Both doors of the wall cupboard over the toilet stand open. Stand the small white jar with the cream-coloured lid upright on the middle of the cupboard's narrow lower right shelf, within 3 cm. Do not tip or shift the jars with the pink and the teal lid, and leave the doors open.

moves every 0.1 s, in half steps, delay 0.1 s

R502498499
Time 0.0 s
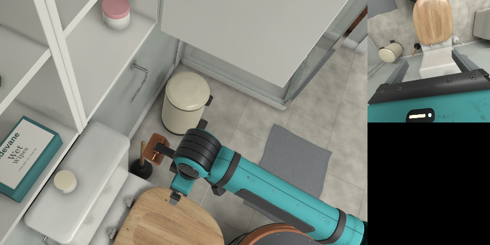C563 R529730316500600500457500410110

R487506500503500505500
R462520499507498514500
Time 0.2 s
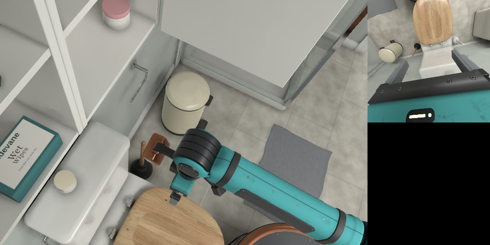C563 R529730316500600500457500410110

R433538499512496525500
R413550500514496533500
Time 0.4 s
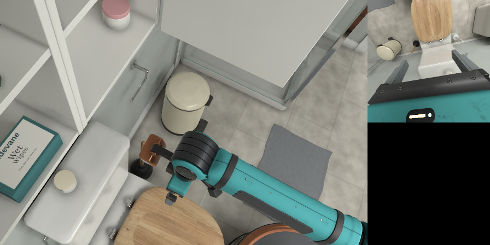C563 R524733317495600503458500409110

R400556500516496537500
R396560502517496539500
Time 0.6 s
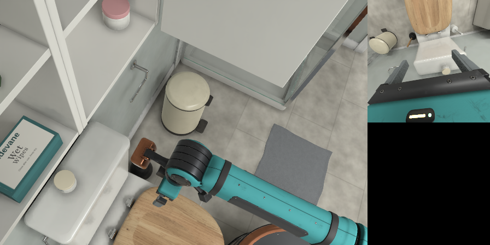C563 R518736317487599506459500409110

R394560501517496539500
R393562503517496539500
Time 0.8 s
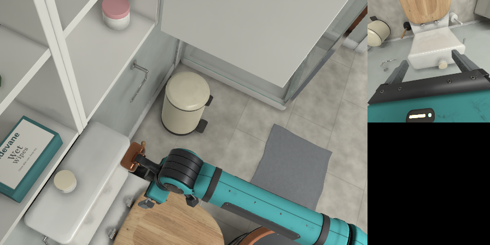C563 R505744317473595512460500408110

R391562504515496539500
R391564504515496539500
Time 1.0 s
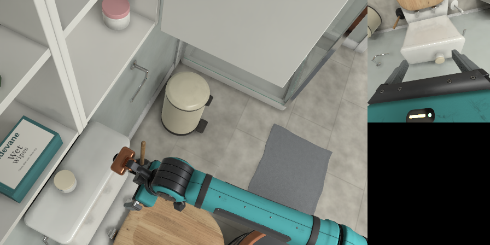C563 R495750318461591517461500408110

R393562508514498538500
R395562509515498535500
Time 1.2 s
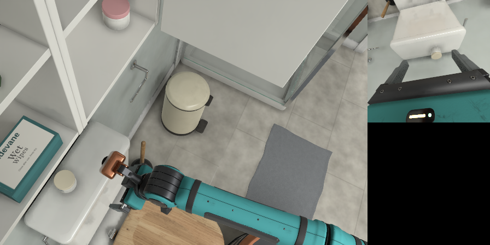C563 R485756318450584520462500407110

R397564512514498533500
R400562513513498531500
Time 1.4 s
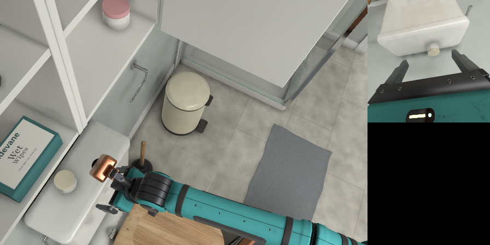C563 R474762319442578524463500407110

R410558517510500529500
R424552517509500522500
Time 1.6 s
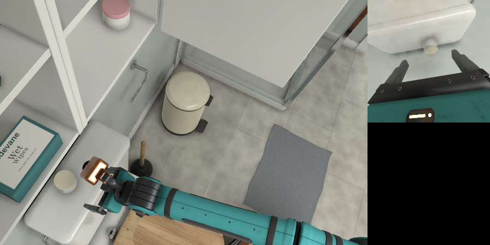C563 R465768321435571526463500407110

R443540515506500517500
R459528511503500512500
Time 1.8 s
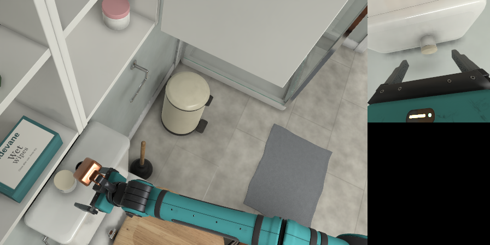C563 R458773323430566528463500407110

R477516507
R491506504
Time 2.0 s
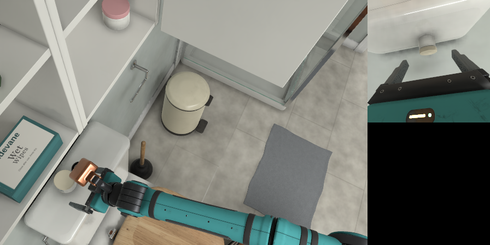C563 R454776324428563529463500407110

hold
hold
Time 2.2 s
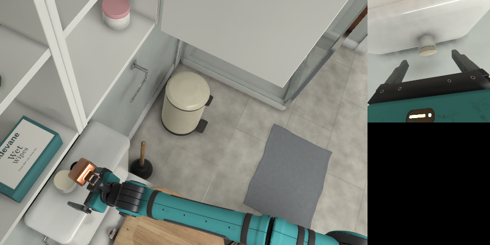C563 R454777324428563529463500407110

hold
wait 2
R502496499
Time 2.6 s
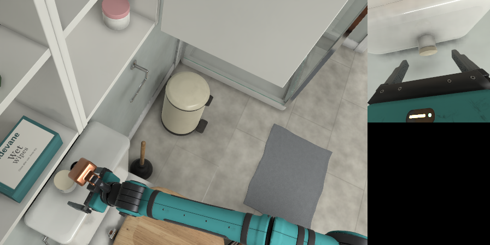C563 R454777324428563529463500407110

R504494498
hold
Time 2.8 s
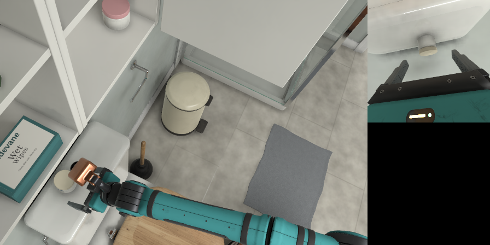C563 R453777324428563529463500407110

hold
hold
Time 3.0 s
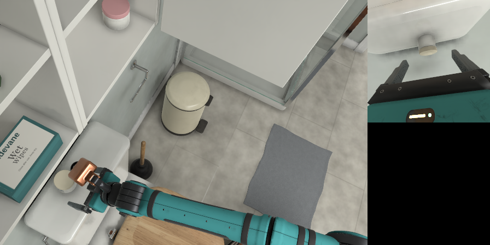C563 R454776324428563529463500407110

R484512508
R464528518
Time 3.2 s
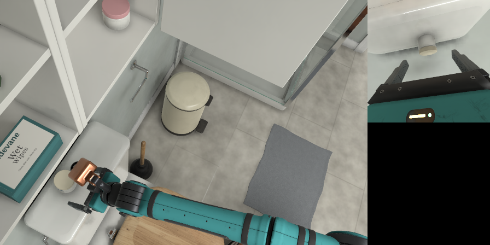C563 R454776324428563529463500407110

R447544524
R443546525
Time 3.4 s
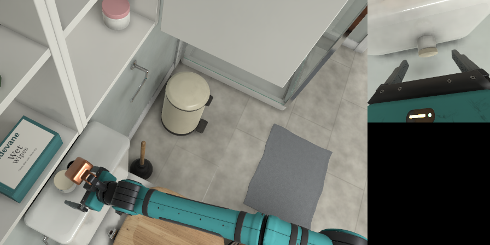C563 R449780326428563529463500407110

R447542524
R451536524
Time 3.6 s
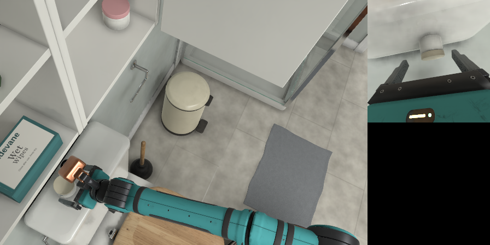C563 R445783328428563529463500407110

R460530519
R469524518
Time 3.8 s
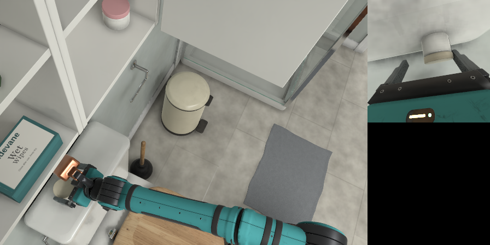C563 R439788330428563529463500407110

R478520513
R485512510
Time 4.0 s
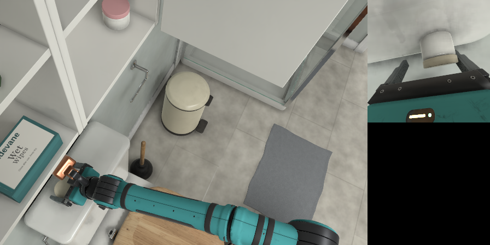C563 R436791332428563529463499407110

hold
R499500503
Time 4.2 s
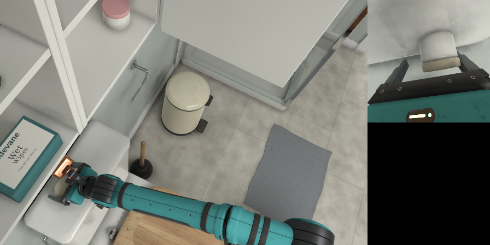C563 R434792332428563529463500407110

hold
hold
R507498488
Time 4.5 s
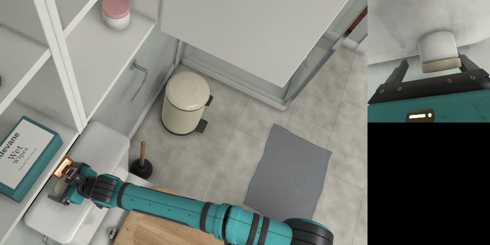C563 R434792333428563529463500407110

R510500475
R512498465
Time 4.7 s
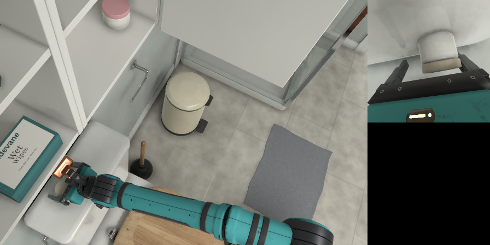C563 R435792332428563529463500407110

R509498469
R508498476
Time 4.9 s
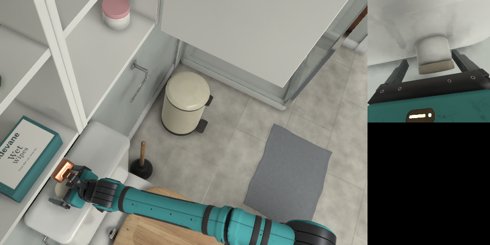C563 R436792329428563529463500407110

R506498486
R505498493
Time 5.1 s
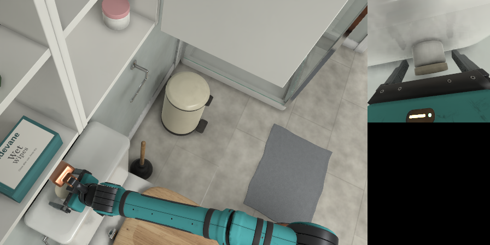C563 R436793326428563529463500407110

R503498496
hold
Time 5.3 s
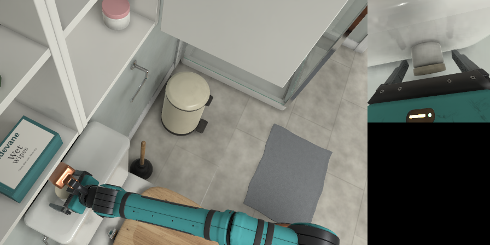C563 R437793326428563529463500407110

hold
hold
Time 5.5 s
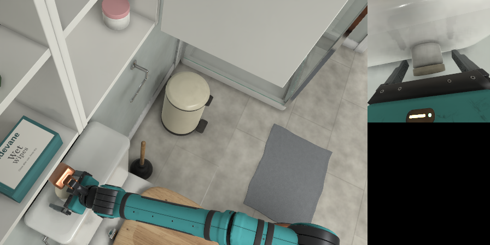C563 R437793325428563529463500407110

R502496499500500500460
R502496499500500500460
R502496499501500502460
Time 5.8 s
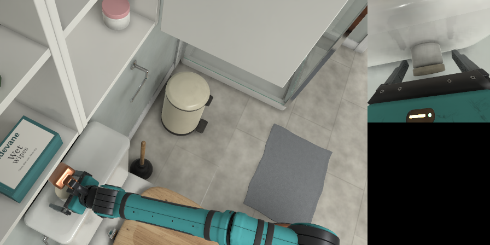C563 R436793325428563529463500407105

R503496501501500502460
R503498501500500500460
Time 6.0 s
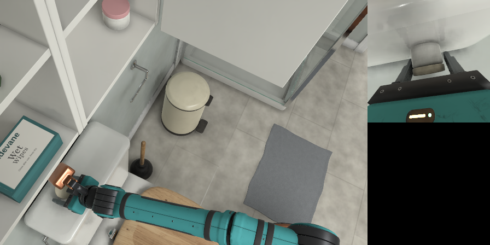C563 R436793325428563529463500407065

R503498501500500500490
R503488501500500500490
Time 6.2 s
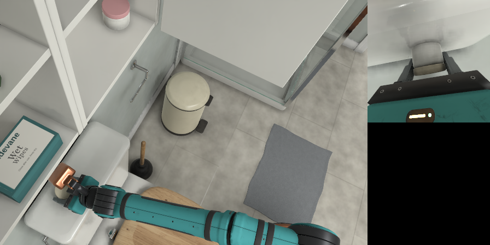C563 R437793325428563529463500407065

R504470500500500500490
R514444502
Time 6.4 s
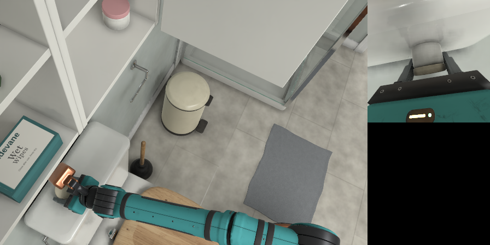C563 R437792325428563529463500407065

R528422502
R545408505
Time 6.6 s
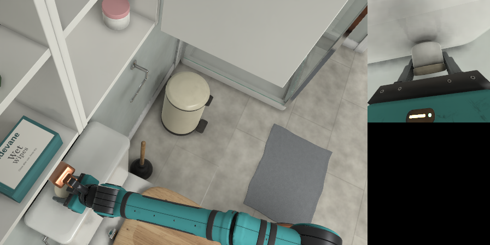C563 R437788326428563529463500407065

R560398509
R571396512
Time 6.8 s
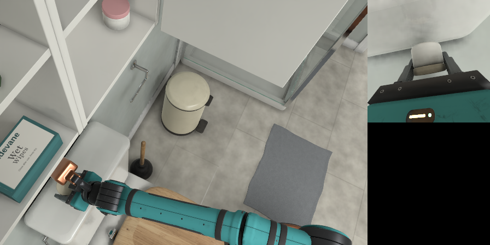C563 R441780326428563529463500407065

R576396514
R577400516500502500500
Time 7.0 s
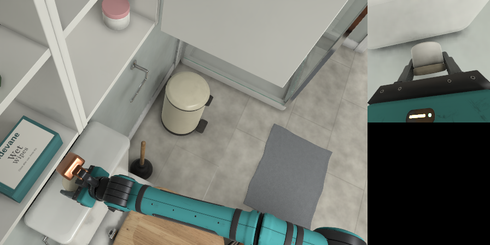C563 R445773327428563529463500407065

R578400518
R579400520
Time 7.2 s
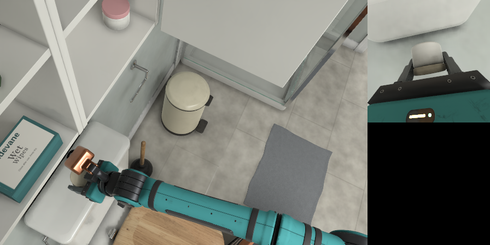C563 R454761328428563529463500407065

R578400522500502500500
R577400525
